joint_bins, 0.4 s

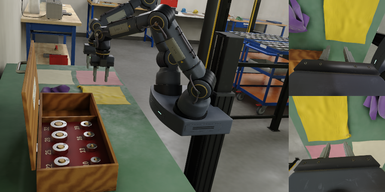R joints -6 23 -14 96 -17 59 -88, 466 -291 131, 1 0 -100, 100 -1 1, 43. L joints -35 49 5 78 -21 67 -41, 459 -81 131, 0 0 -100, -100 1 0, 44. Torso joints 515. Base. Camera 723 1292 616, -32 -87 -37, -95 30 12

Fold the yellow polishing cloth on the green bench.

122 104 127 162 120 119 137 111 120 114 130 157 128 117 142 112 128 128 128 128
